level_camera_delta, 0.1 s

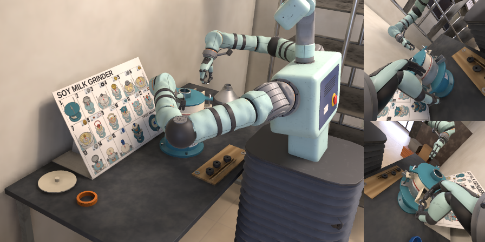R 145 726 1766, 12 99 -9, -60 0 -80, 9, tips 14 24 91, 15 52 92, 5 38 53. L 20 724 1454, 6 99 16, -37 17 -91, 67, tips 12 0 105, 18 -79 106, 3 -79 106. Base. Camera 978, 2 46 89, 100 -5 0

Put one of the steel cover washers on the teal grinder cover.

R464481504499511499491t501509496i501492496m500500500 L500500500500500500499t500500500i500500500m500500500 B500500500
